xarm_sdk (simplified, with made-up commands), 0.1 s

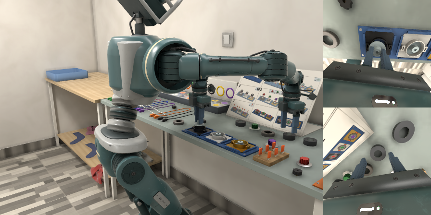R 579 -252 49, 1 0 -100, -24 -97 0, 62. L 296 -3 59, 0 1 -100, 1 -100 -1, 21. Base. Camera -372 -1037 456, 41 87 -26, 90 -43 -3
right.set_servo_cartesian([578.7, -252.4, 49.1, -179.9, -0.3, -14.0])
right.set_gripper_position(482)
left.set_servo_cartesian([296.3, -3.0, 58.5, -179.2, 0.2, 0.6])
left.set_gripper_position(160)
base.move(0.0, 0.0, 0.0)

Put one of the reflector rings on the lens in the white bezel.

right.set_servo_cartesian([578.6, -252.2, 49.2, -179.9, -0.3, -14.0])
left.set_servo_cartesian([296.2, -7.4, 54.5, -179.8, 0.5, 0.4])
left.set_gripper_position(115)
base.move(-0.1, 0.1, 0.0)
